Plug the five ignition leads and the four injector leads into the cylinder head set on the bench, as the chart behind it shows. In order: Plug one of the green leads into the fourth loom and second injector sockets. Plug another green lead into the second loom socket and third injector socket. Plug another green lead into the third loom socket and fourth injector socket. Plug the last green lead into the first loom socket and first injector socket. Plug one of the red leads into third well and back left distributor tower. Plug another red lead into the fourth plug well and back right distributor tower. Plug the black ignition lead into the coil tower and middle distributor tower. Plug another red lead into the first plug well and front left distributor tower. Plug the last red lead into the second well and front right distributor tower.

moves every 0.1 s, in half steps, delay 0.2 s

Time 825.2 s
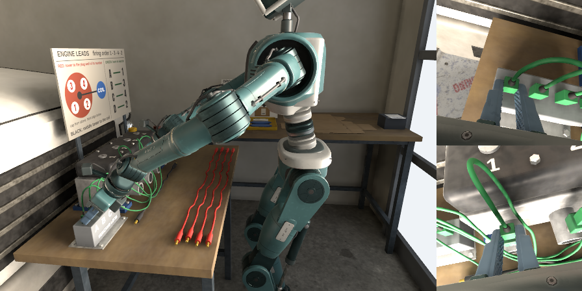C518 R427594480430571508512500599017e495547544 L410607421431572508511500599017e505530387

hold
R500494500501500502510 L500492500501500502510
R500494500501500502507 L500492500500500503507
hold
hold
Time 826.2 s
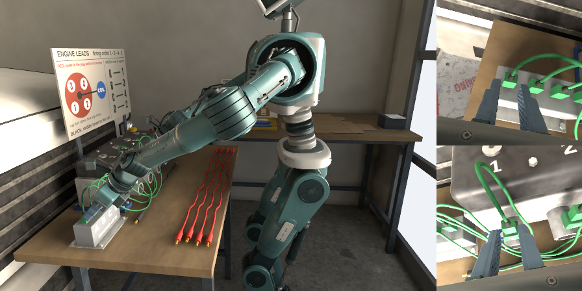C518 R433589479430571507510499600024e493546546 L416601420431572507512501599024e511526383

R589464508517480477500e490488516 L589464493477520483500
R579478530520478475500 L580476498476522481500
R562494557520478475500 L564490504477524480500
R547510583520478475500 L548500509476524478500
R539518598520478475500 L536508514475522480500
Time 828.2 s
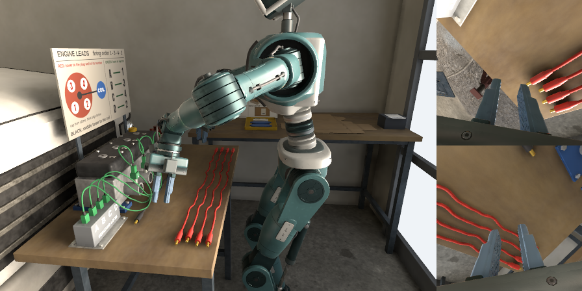C518 R482596569493592539422470556024e508533617 L461599430484591463589530535024e501522388

R531514607519478476500e545474543 L528506511476522481500
R530514606519480476500 L526506512476520481500
R530516603519480476500 L526508512476520481500
R526524591519480476500 L523516509476520481500
R521534574519480479500 L519528507479520481500
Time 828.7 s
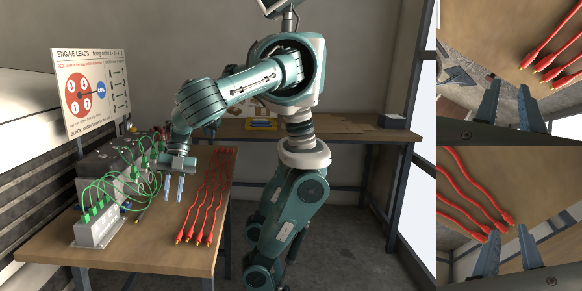C518 R490600597504584554408482534024e521527628 L468601433490583446598519511024e492525396

R516546552517480480500 L511542504480518483500
R510554533516482481500 L507554502483518486500
R504558517514484483500 L506560500484516487500e478532545
R501558507511488485500 L502558499485514489500
R501546502508490491500 L499542498491510492500
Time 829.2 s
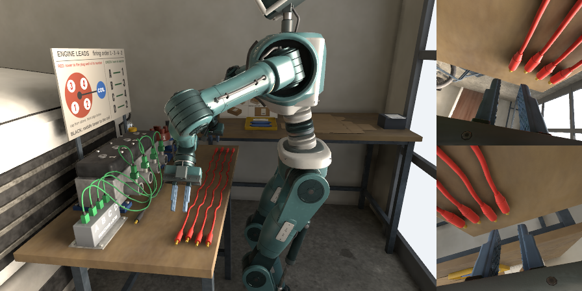C518 R494613610508574567401496516024e521532627 L472613434492574433600504492024e485533408

L500522500496504495500
R502504499502498499500
hold
hold
hold
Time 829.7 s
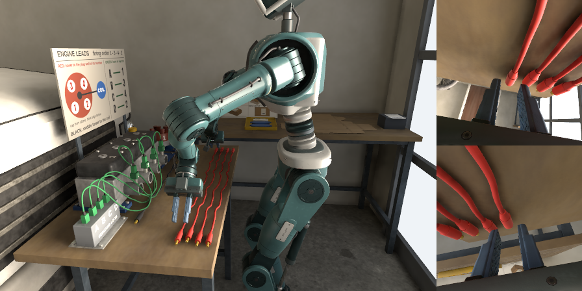C518 R494619610508570571401500511024e518536624 L471618434492571430599500488024e484536412

hold
L500502500
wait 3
R501506504 L499512496
R502514511500502500500 L499524493500498500500
R503520519 L500530494
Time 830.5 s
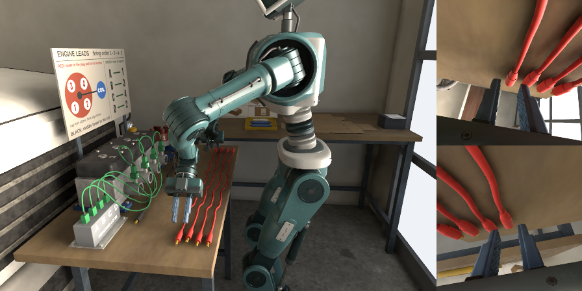C518 R494619610508570570401500512024e518536624 L471619434492571430599500488024e484537412

R503520521 L499526498
R501520520e503498503 L490516501
R502518517 L483504502
R502510509
hold
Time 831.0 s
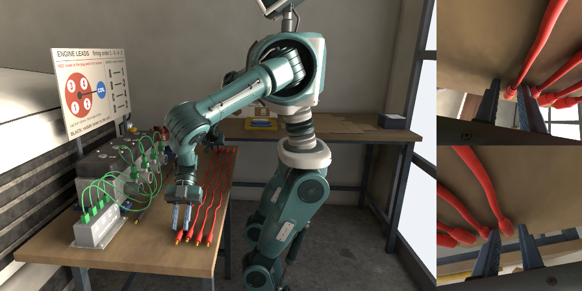C518 R495624615509570570401500513024e519536624 L470625433492571430599500489024e484539414

R500500500 L508500501
L516500497
L511500491
L503500485
L496500477
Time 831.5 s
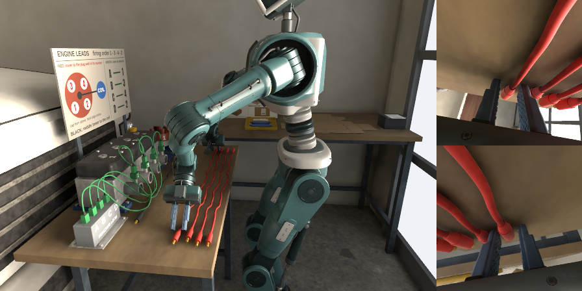C518 R495624616509570570401500512024e519537624 L471625433492571430599500489024e485539413

L495500470
L497500469
L498500473
L498500483
hold
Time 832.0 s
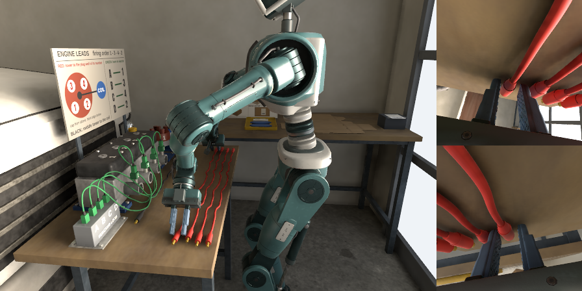C518 R495624616509570570401500512024e519537624 L470625426492571430599500489024e487537408

hold
R500500500500500500476 L498500501500500500476
hold
hold
hold
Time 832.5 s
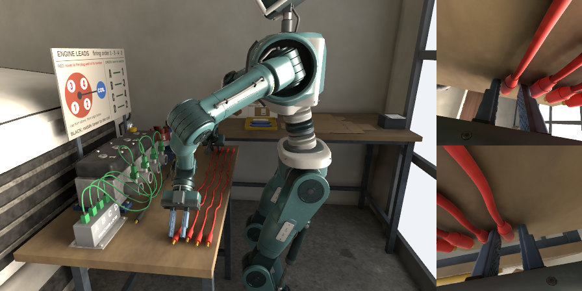C518 R495624616509570570401500512018e519537624 L470625424492571430599500489017e487537407

hold
hold
R500474500494504505500 L501474502507496505500
R499446498486510512500 L501444504515490508500e514460461
R500418497482516518500 L500418503523486512500e526440444
R499406496480518520500 L501406504526484512500
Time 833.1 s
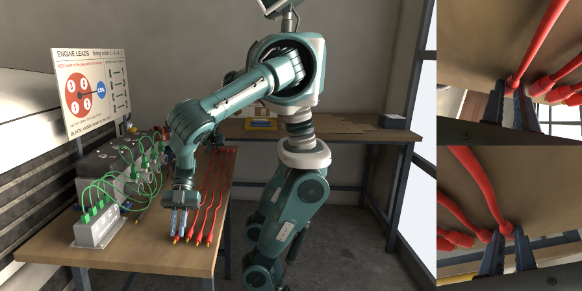C518 R495621616508573568401498514013e523533628 L470621425492573432600502491014e489533403

R496400495477520520500 L498400510529482512500
R490404495476520521500 L493402516529480512500
R484414493477520522500 L485410529530480514500
R475424490479520521500 L478420542530482514500
R466434485477520522500 L470432557530482514500
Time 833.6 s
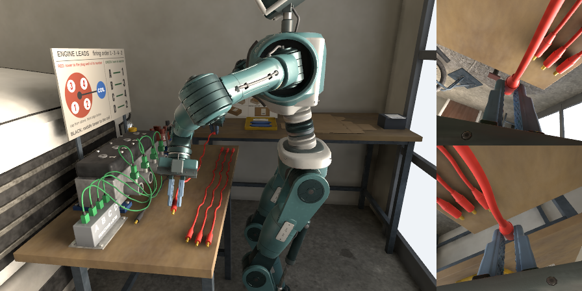C518 R493596614503586550407484533013e539519638 L469596428492587451599514509014e500519389

R457444481476520521500 L462442572530482514500
R451456479476520521500 L457452585527482513500e467480523
R444464477477520522500e494484500 L450460593527484513500
R438468477477520522500 L449464597530484514500
R435468474477518522500 L449466597530484514500
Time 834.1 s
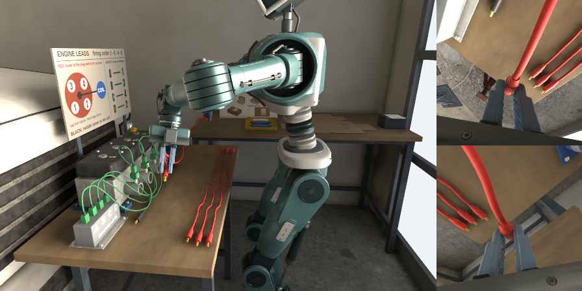C518 R483581609492595531419476554013e543515639 L460580446486596474593522530014e495514393

R435470474477518522500 L450468595530482514500
R437470475475520524500 L449466597529482515500
R437468475475520524500 L447464595529484515500
R435468477477520522500 L447464595529484515500
R435468477477520522500 L447464595530484514500
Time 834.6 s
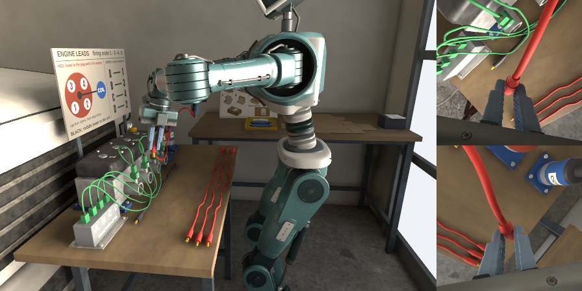C518 R466572603477596513436475572013e539513638 L446570472476597497584522550014e484514404

R437468475475520524500 L447464595530484514500
R437466475475518524500 L449464594527484513500e470498554
R435466477477518522500e481496493 L449462594527482513500e472496556
R434466478477520522500e481494493 L447462595529482515500e474500559
R435468477477520522500 L446464594529484515500e479504555
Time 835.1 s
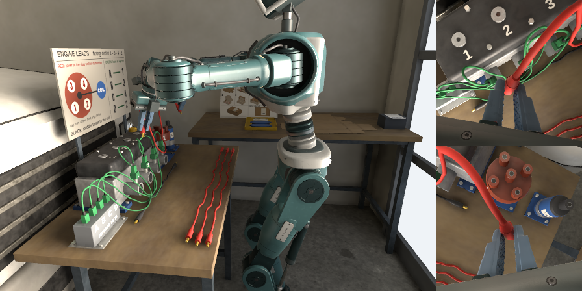C518 R449563596458591498455481587013e534513637 L432561497463591517572517567014e476514418

R436480478477518522500 L446478591529484515500e481512558
R438498480479518521500 L445494584527484513500e486520554
R439524484482516518500 L448520568525486513500
R443544486485514516500 L454542550520490512500
R453556488488510513500 L460556534515492508500
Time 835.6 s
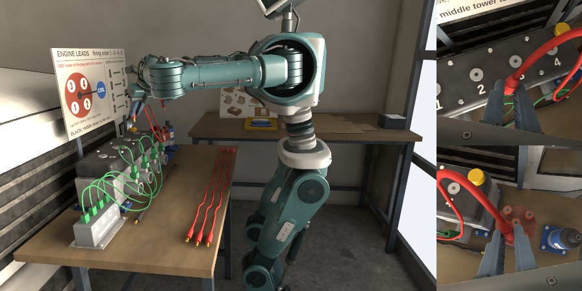C518 R431558590441580489473493596013e527515634 L417555521449580532559506580014e471518434

R460560490491508511500 L465560524512494505500
R468560493494506508500 L470558518510494505500
R474552494495506507500 L475552514507496505500
R485532497495504504500 L487532509505498503500
hold
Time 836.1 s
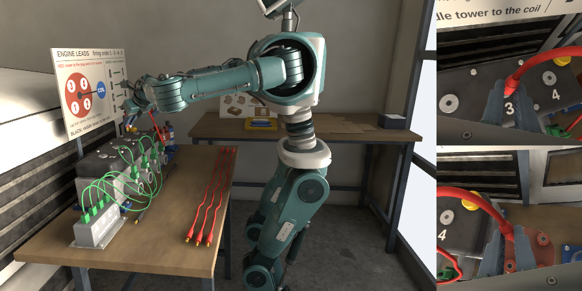C518 R420573588432572487482501598013e521524630 L407569529442572538553499585014e472528441

hold
L499500498
hold
hold
hold
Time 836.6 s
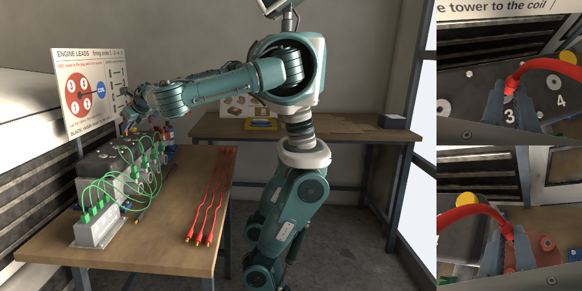C518 R418575588431571487483502598013e521524629 L406572530441571539553498585014e472530441

hold
hold
hold
hold
hold
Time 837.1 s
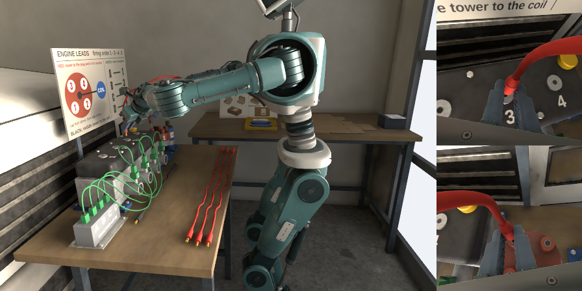C518 R418575588431571487483502598013e521524629 L406572530441571539553498585014e472530441

hold
hold
hold
hold
hold
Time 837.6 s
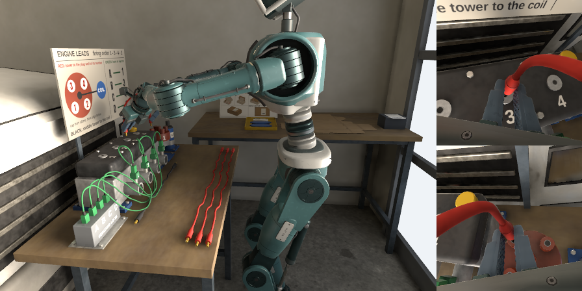C518 R418575588431571487483502598013e521524629 L406572530441571539553498585014e472530441

hold
hold
hold
hold
hold
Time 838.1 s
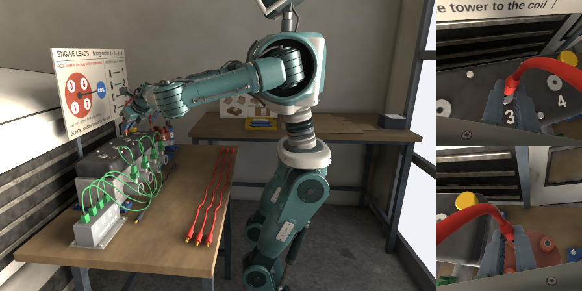C518 R418575588431571487483502598013e521524629 L406572530441571539553498585014e472530441

hold
hold
hold
hold
R503508500 L502510499
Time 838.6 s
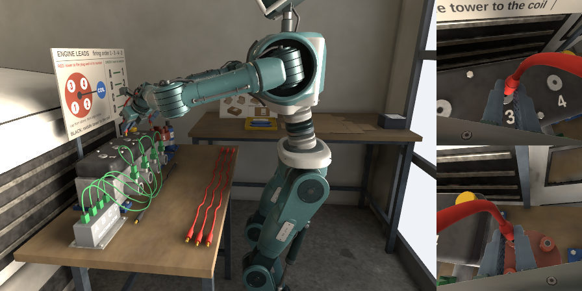C518 R418575588431571487483502598013e521524629 L406572530441571539553498585014e472530441

R504516499501500502500 L503518500
R503518500 L500520500
R501514502 L501516502e500502503
R500514500 L501516502
R502512499 L500512500501498502500
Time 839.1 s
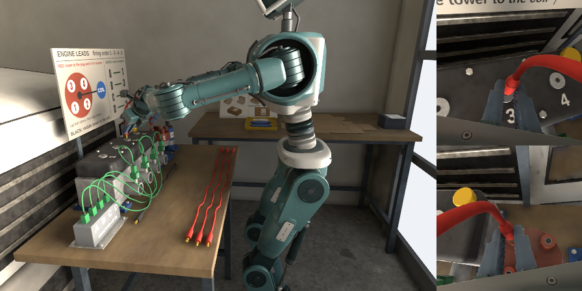C518 R419578588431571487483501598013e522526629 L406575530441571539553498585014e472531441

R500508500
R500506500 L500506500
L500506500499500498500
hold
hold
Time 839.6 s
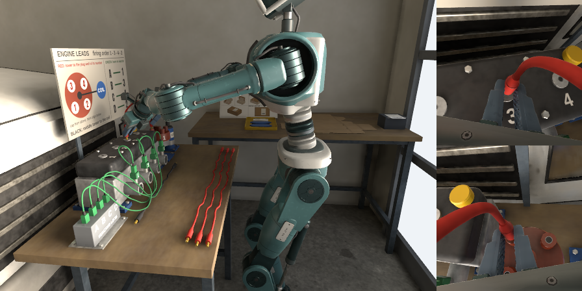C518 R419580588430570487483501599013e522527629 L406577530440570539552498585014e472532441

R500514500 L500514500
R500524500 L500524500
R500532500 L500534500
R500536500 L498536501
R501536502 L500538500
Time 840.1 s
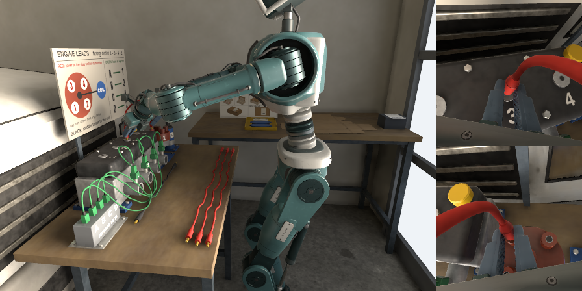C518 R419581588430570487483501599013e522528629 L407578530439569539552498585014e473533442

R504532502 L503532497
R503528500 L503528497
R503524500 L502526499
R500512500e494490500 L500512500
R500498500 L500498500
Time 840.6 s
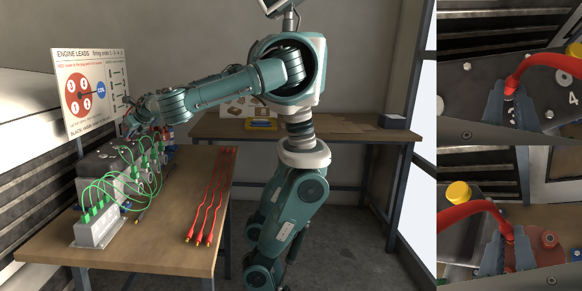C518 R419582588429569487483501598013e522529629 L407580530438568539553499585014e473534441

R500494500 L500496500
hold
hold
R500494500500500500510 L500496500500500500510
R500494500500500500508 L502496499500500500508
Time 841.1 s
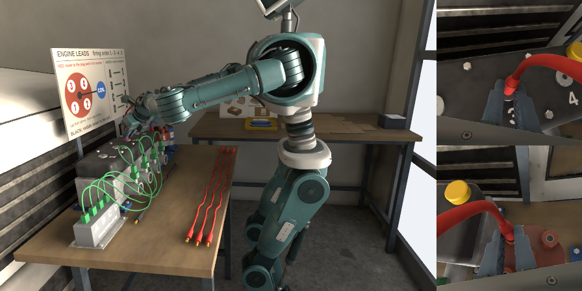C518 R419582588431571487483501598013e521527629 L406580530440570538552498585014e473533442

L502496499
hold
R511494501 L506492495
R531476505500498500500 L524474485497502500500
R553458513505496496500 L543460471493504498500e499470459
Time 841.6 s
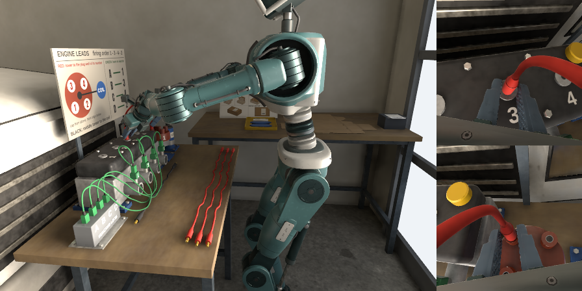C518 R419582588431571487483501598021e522526629 L407579530440570538552498585022e473533441

R574452516512490490500 L563456459488508495500e500460450
R585458517517486483500 L573462450481512490500
R592468518520482480500 L580470442475514487500
R588482520521480479500 L574482436471516485500
R575502517523480478500 L566502433470518486500
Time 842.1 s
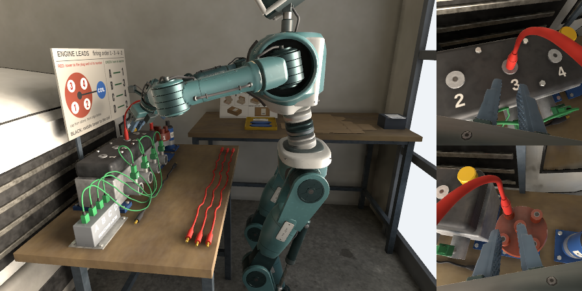C518 R436571591438578489475494597021e535518637 L421569520446577534558505581022e473524428

R563520515525480476500 L556520431470518486500
R556530516525480476500 L550532429469518485500
R553532515525480476500 L545536427469518485500e513484466
R551532517525480476500 L545538427469518485500
R551530517525482476500 L547536428470518483500
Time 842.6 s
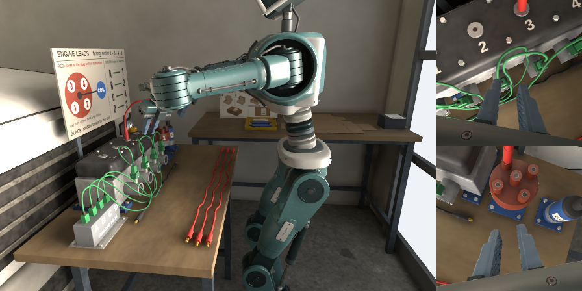C518 R455574595456590497456481587021e540516638 L437572502461590519572517568022e477519417

R551530517523482478500 L547536428471518485500
R550532515523480478500 L545534427470516486500
R551532517523480478500 L545534427470516486500
R550530515523482478500e489496496 L544532428470518486500
R551528517525482476500e490498498 L544534428470518486500
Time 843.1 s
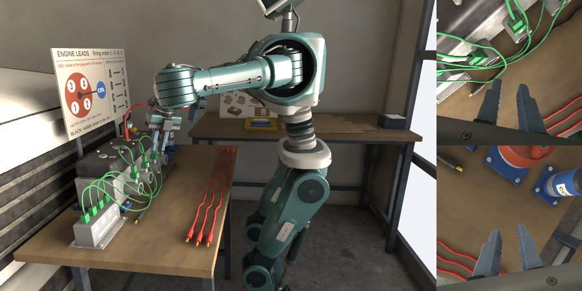C518 R468583600474596512436474572021e540517638 L450581483474597499584523550022e481518410

R548526517525480476500 L544532428470516486500
R548530517523480478500 L544532428470516486500
R550530518523482478500 L543532427470518486500e510496487
R550528518523482478500 L543532427470518486500e510498487
R548526517523480478500 L543530427470516486500
